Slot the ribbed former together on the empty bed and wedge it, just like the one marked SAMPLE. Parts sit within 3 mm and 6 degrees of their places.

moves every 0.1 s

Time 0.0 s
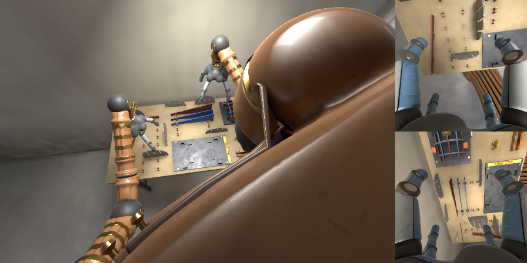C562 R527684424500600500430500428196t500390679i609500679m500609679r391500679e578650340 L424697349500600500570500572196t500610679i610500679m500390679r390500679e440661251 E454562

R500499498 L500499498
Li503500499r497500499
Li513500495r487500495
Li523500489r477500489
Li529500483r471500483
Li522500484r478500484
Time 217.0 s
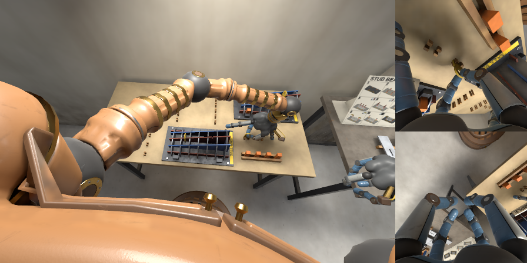C562 R649656280500600500506500600028t500476679i524500679m500524679r476500679e660575176 L574702357466594503492500400002t500510680i646500657m500488680r354500658e497607353 E517562

Lt500490493i496500503m500517489r502500502
Lt500479485i493500506m500531476r506500505
L499498500t500472479i492500506m500539467r508500507
L499496500t500473480i492500506r508500506
L499489499i492500506r508500506
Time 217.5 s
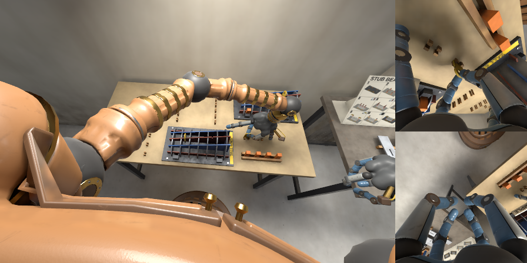C562 R649656280500600500506500600028t500476679i524500679m500524679r476500679e660575176 L574702357466594502492500400000t500508678i638500664m500490678r360500663e497607353 E517562

L499481499i492500505r508500506
L499467500i492500505r508500505
L498454500t500474481i492500505r508500505e498478511
L498445499i492500505r506500504e498473512
L498440499500501500500i491500505r507500504e498469512
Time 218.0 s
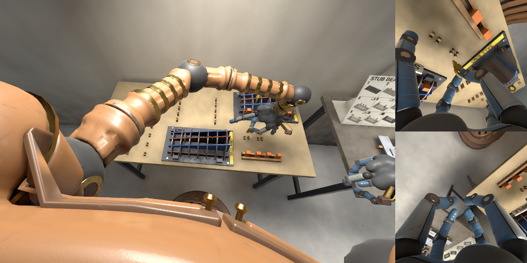C562 R649655280500600500506500600028t500476679i524500679m500524679r476500679e660575176 L574682357466594503492500400000t500508678i625500672m500490678r373500672e494598359 E517562

L492442497499506499500i492500504r505500502e494458516
L483450495499512499500e487448519
L472469492498520498500i496500502r503500501e475460519
L464486490497527497500r505500502e464481517
L460496490497530497500e462492514
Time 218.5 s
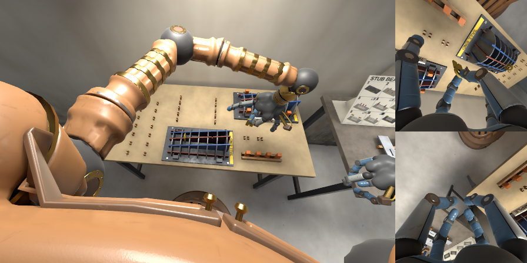C562 R649655280500600500506500600028t500476679i524500679m500524679r476500679e660575176 L564662354473596511462500407000t500508677i616500677m500490678r381500675e481578369 E517562

L461498490497530498500e461493512
L461500489498530499500e462494510
L462499489500530499500e464493508
L462499489501530499500e464488507
L462499489501530500500e466487505
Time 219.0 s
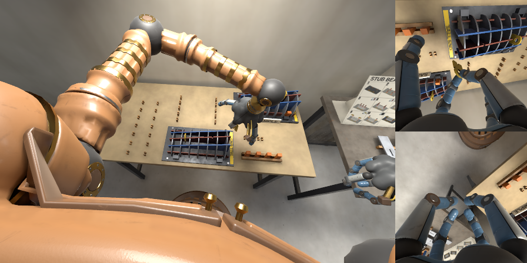C562 R649656280500600500506500600028t500476679i524500679m500524679r476500679e660575176 L544661349487597522417502444000t500508678i616500677m500490678r383500676e459573375 E517562

L462499489502530501500e467486504
L462500489503529501500e468488502
L462500489504529502500e466493501
L464501490504528502500
L473510492503520502500
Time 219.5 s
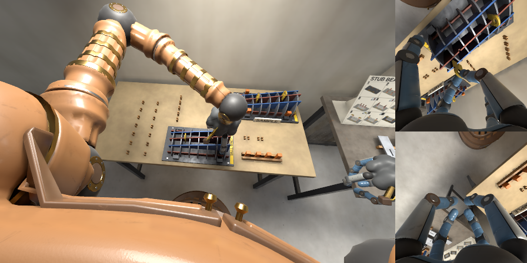C562 R650655280500600500506500600028t500476679i524500679m500524679r476500679e660575176 L525662344501595532400502497000t500508678i616500677m500490678r383500676e440567376 E517562

L484518495501511501500
L493516498500504501500
L497510499
L499504499
hold
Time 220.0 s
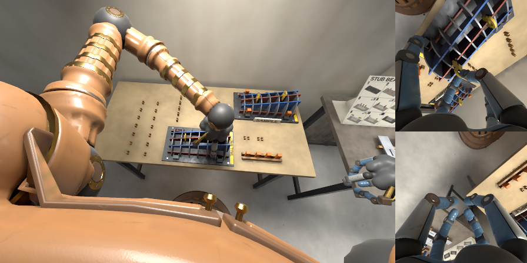C562 R650656280500600500506500600028t500476679i524500679m500524679r476500679e660575176 L521668343503594533400500508000t500508678i616500677m500490678r383500676e438570375 E517562

L498499499
hold
hold
hold
L499500500500501500500
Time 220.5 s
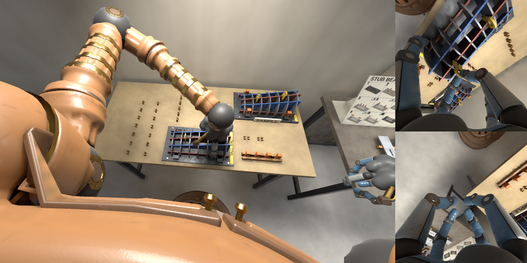C562 R650655280500600500506500600028t500476679i524500679m500524679r476500679e660575176 L521668343503594533400500507000t500508678i616500677m500490678r383500676e438570375 E517562

L498502500
L497503501499501500500
L498504501499502499500
L498505500
L498505499500500500500
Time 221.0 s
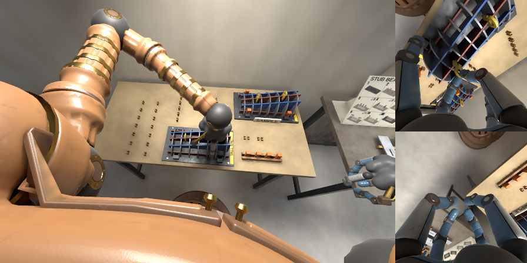C562 R650655280500600500506500600028t500476679i524500679m500524679r476500679e661575176 L521671343504595532400501510000t500508678i616500677m500490678r383500676e436571375 E517562

L499504499
L499504499
L499505499
L499505499
L499504500500500500500
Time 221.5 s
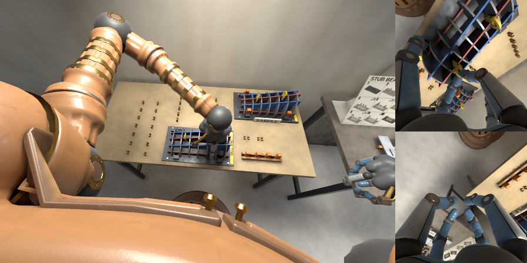C562 R650655280500600500506500600028t500476679i524500679m500524679r476500679e660575176 L521674343503595532400500510000t500508678i616500677m500490678r383500676e436573375 E517562

L498503500
L498502499
L499502499500499501500
L499503499
L499503499
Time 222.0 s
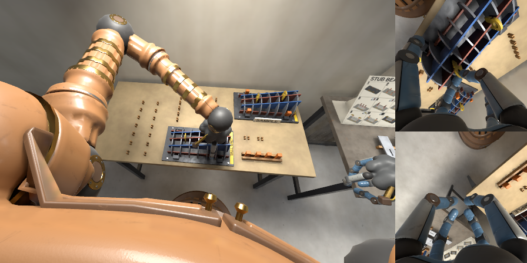C562 R650655280500600500506500600028t500476679i524500679m500524679r476500679e660575176 L520676343502595532400499509000t500508678i616500677m500490678r383500676e437574375 E517562

L499503499499500500500
L499503499
L498502500
L498502500500500501500
L499502499
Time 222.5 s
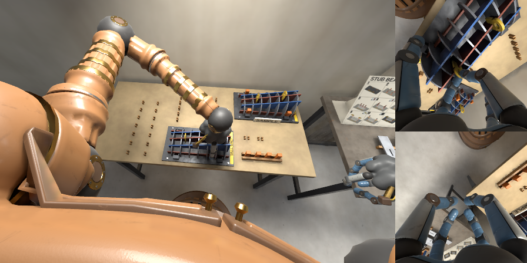C562 R650655280500600500506500600028t500476679i524500679m500524679r476500679e661575176 L520677344501595531400498509000t500508678i616500677m499490677r383500676e438575375 E517562

hold
hold
hold
R496499503499495500500 Lt500486491m500521486
R493500506498488501500 L498500500t500501500m500501500
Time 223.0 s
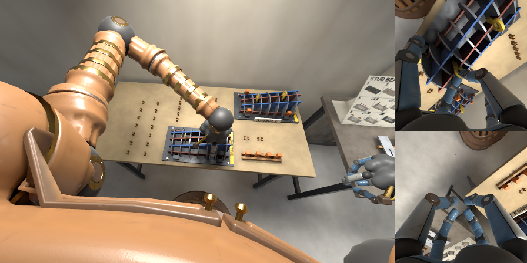C562 R649655281499600499500501600028t500476679i524500679m500524679r476500679e661575178 L521677344501595531400498509000t500509678i616500677m499490678r383500676e438575375 E517562

R489502511497480502500 Lm500499500
R486503515497473502500 L499498499t500501500m500499500
R484504517496470503500 L499491499t500501499m500498499
R484504517496470503500e515493537 L498483499t500502499m500498499
R484503516496470503500 L493473500t500503499m500497499
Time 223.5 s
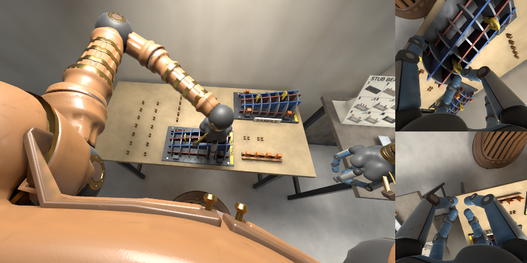C562 R642658289497600491450506586029t500476679i524500679m500524679r476500679e668573193 L520672343501595531400498509005t500512677i616500677m499487677r383500676e437573375 E517562

R483503516496469503500 L484467502499500500500t500504501i511500494m500497501r489500494
R483504516497470504500 L466477505498500500500i519500490m501497501r483500491e458474496
R484504516497470504500 L448492509496500500500t500502501i520500488m501498501r483500490e439478489
R483503517497470505500 L439498510495500500500t500502501i515500489r485500490e426480481
R483503517497470506500 L437499510496499500500i510500492r487500490e426479475
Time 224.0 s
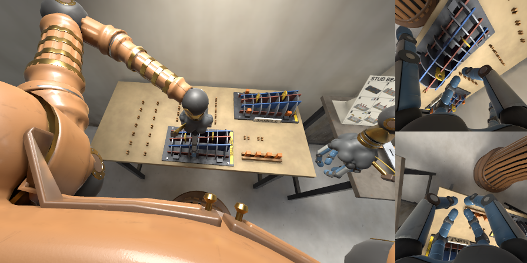C562 R633660298496598482410504544029t500476679i524500679m500524679r476500679e673572213 L497664347501597526400499509013t500516679i635500667m500484678r362500664e411561370 E517562

R484504517497470506500 L439498511496499500500i512500490
R485505516497470506500 L440499511496500500500i509500492r494500495
R485505516496471507500 L440499510496500500500
R484504517496471508500 L440498510496500501500e446469456
R484504517497471508500 L440498510495500501500e454466454
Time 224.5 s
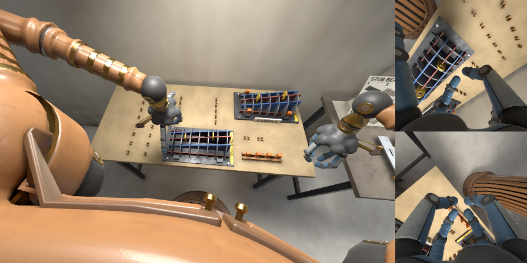C562 R626663308495596473401492488029t500476679i524500679m500524679r476500679e674574233 L465664353501598518400499509013t500517679i645500658m500484678r354500657e375547348 E517562

R485504517497471508500 L440498511495500500500e459469451
R485504517497471509500 L439499510496499500500e466469452
R485504517498471510500 L440498510496499500500
R485505516498472510500 L442498510496500500500
R486505515497473510500e492505533 L443498510496500501500e474495456
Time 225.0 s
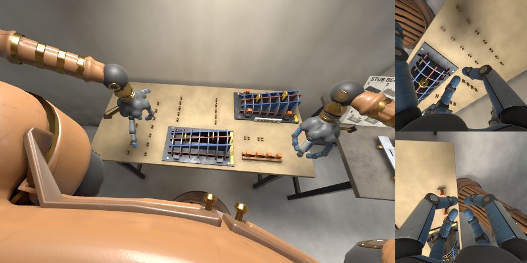C562 R617666317495593465425473440029t500476679i524500679m500524679r476500679e672577251 L432663359501600510400500509013t500517679i646500658m500484678r354500657e357530321 E517562

R486504516497473511500e491505533 L442499510496500501500e467516450
R484504517497472512500e490507532 L441499510496500500500e475512456
R484504516497472512500e488509533 L441499510496500500500
R486505516497472512500e487509532 L445499510496500501500
R488505515498475511500e488509527 L455499507497500501500
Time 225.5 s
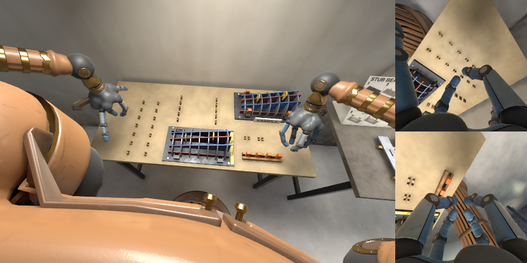C562 R610669326495590456473456414029t500476679i524500679m500524679r476500679e666581269 L401663364501600502400501509013t500517679i646500658m500484678r354500657e346532300 E517562

R490504512498479509500e489507523 L466498505
R493502507499486506500e492504516 L478498503499499501500
R496501503500493504500e495502510 L488499501
R499501500500497502500
L500499498
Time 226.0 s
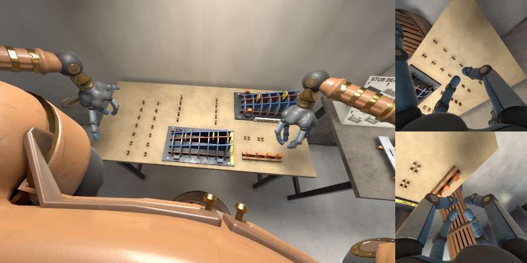C562 R607670329496588453494453412029t500476679i524500679m500524679r476500679e663583275 L393663366500600500400500508013t500517679i646500658m500484678r354500657e345531295 E517562

hold
hold
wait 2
R501500499 L501499499
R503500498 L502499499
hold
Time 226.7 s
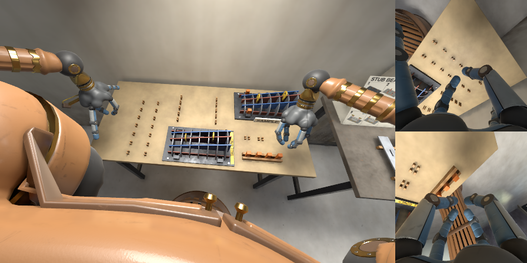C562 R607670329496588453493453412029t500476679i524500679m500524679r476500679e663583275 L393663366500600500400500508013t500517679i646500658m500484678r354500657e345531295 E517562

L502499499
hold
R500500499
B499498500
B498491500
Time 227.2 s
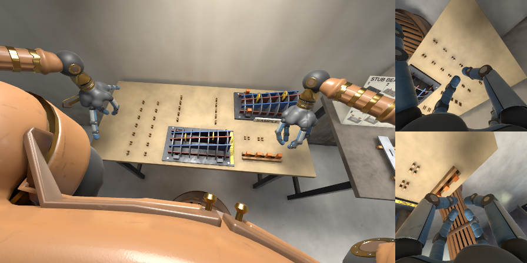C562 R607670329496588453493453412029t500476679i524500679m500524679r476500679e663583275 L393663366500600500400500508013t500517679i646500658m500484678r354500657e345531296 E517562

B496484500
B496485500
hold
hold
hold
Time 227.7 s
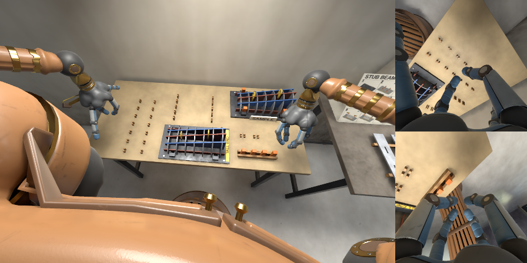C562 R606670329496588454494453412029t500476679i524500679m500524679r476500679e661583276 L392662366499600500400499508013t500517679i646500658m500484678r354500657e343531297 E517562

hold
hold
hold
hold
hold
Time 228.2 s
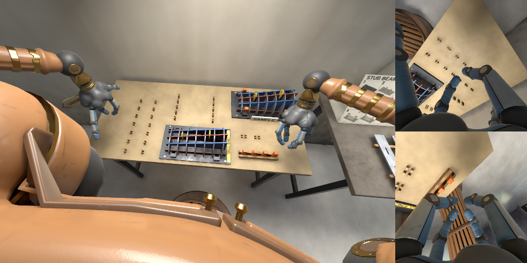C562 R607670329496588453493453412029t500476679i524500679m500524679r476500679e663583275 L393663366500600500400500508013t500517679i646500658m500484678r354500657e345531296 E517562

hold
hold
R500507499
R500516499
R500529499
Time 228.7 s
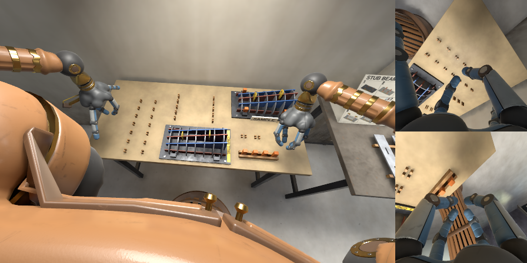C562 R607675329496588453493453412029t500476679i524500679m500524679r476500679e663585275 L393663366500600500400500508013t500517679i646500658m500484678r354500657e345531296 E517562

R501539499e492520506
R500538499e492518506
R501530499
R500519499
R500510498
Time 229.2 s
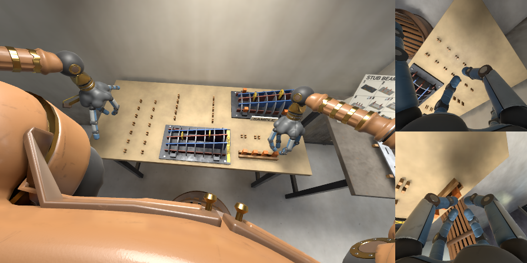C562 R607691329496588453493453412029t500476679i524500679m500524679r476500679e659594277 L393663366500600500400500508013t500517679i646500658m500484678r354500657e345531296 E517562

hold
hold
hold
hold
R502506499501500500500
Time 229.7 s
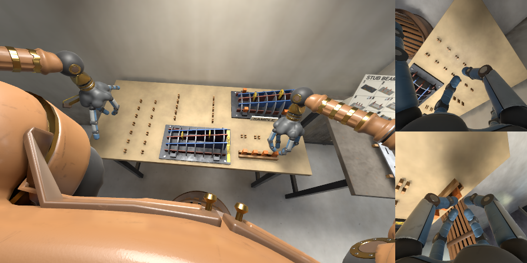C562 R607692329496588453493453412029t500476679i524500679m500524679r476500679e659594277 L393663366500600500400500508013t500517679i646500658m500484678r354500657e345531296 E517562

R502513498
R502519497
R502521498501500499500
R501518498
R500512499
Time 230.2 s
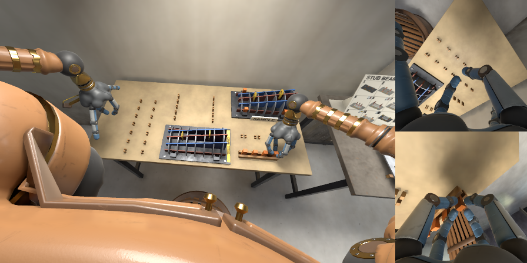C562 R608702329497589454493454412029t500476679i524500679m500524679r476500679e657600276 L393663366500600500400500508013t500517679i646500658m500484678r354500657e345531296 E517562

R500506499
hold
hold
R501502498t500502500i498500500m500497500r501498500
R501503499t500504500i496500500m500495500r504498500
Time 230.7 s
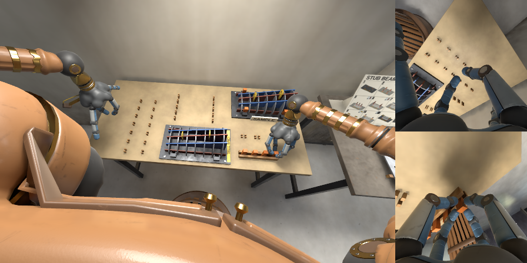C562 R608702329496589455493454411027t500477679i523500679m500523679r478502678e657601276 L393663366500600500400500508013t500517679i646500658m500484678r354500657e345531296 E517562

Rt500504500i495500500m500495500
Rt500504500i495500500m500500499r498498500
Rt500504500i495500500m500500499r497498500
Rt500504500i499500500r497498501
R500502498t500504500
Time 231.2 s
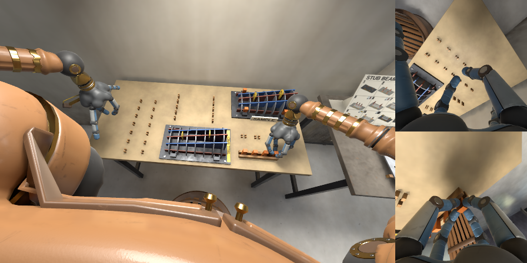C562 R608703329496589455493454411020t500484679i519500679m500523679r478503678e657601276 L393663366500600500400500508013t500517679i646500658m500484678r354500657e345531296 E517562

Rt500504500
Rt500504500
Rt500505500
Rt500505497i491500496m500491496r506497497
Rt500514490i475500485m500474485r522497487
